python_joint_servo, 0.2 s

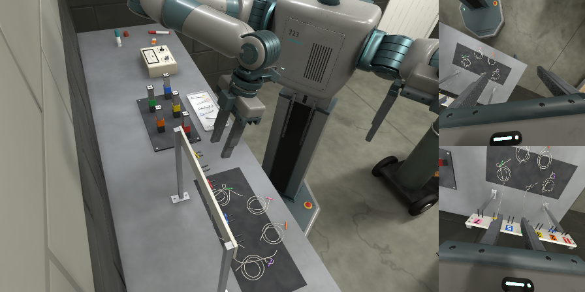R joints 111 17 -95 103 -83 94 -66, 583 -32 370, 20 -14 -97, 50 87 -2, 47. L joints 133 57 -101 111 121 -105 56, 473 334 492, 0 -1 -100, 0 100 -1, 128. Torso joints 784. Camera 1043 225 921, -60 -34 -72, -54 84 5
right.servo_j([1.938, 0.290, -1.652, 1.790, -1.445, 1.644, -1.149])
right.gripper.move(0.047)
left.servo_j([2.315, 0.999, -1.763, 1.941, 2.108, -1.827, 0.973])
left.gripper.move(0.128)
torso.move(0.784)

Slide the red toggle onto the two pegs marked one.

right.servo_j([1.905, 0.204, -1.696, 1.651, -1.519, 1.623, -1.116])
left.servo_j([2.316, 1.010, -1.764, 1.936, 2.100, -1.838, 0.959])
